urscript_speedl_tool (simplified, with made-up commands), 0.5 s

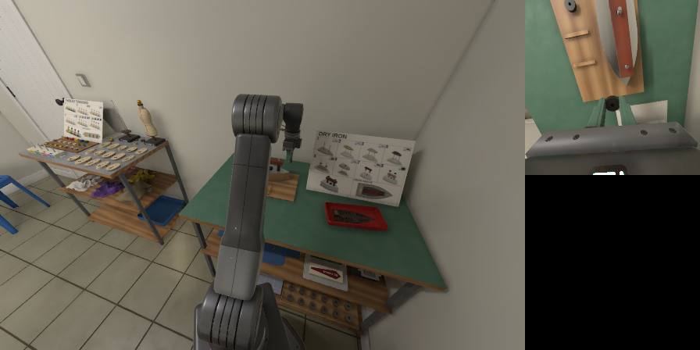R 128 446 721, 0 100 0, 37 0 93, 23. Camera 603, 0 60 80, 100 0 0

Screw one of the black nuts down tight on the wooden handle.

speedl(in_tool([0.067, 0.041, -0.050, 0.00, -0.01, -1.93]), a=5)
rq_move(255)
